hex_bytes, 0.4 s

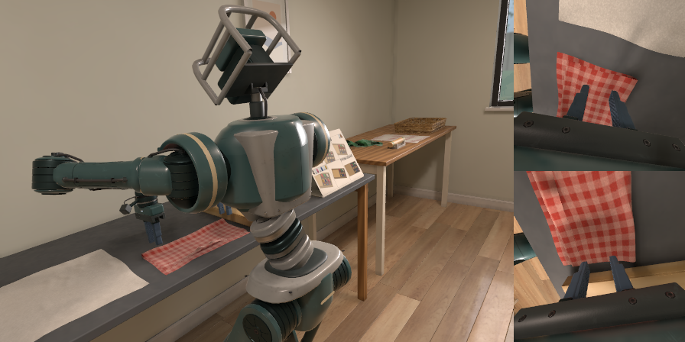R -158 463 1221, 8 99 -7, -73 10 68, 34. L -369 462 1001, 7 99 -8, -73 10 68, 34. Base. Camera 1336, -2 25 97, 100 8 0

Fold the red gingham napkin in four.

81CA0580CB4080680BAFC7E39F9810B357FF804B01800800800
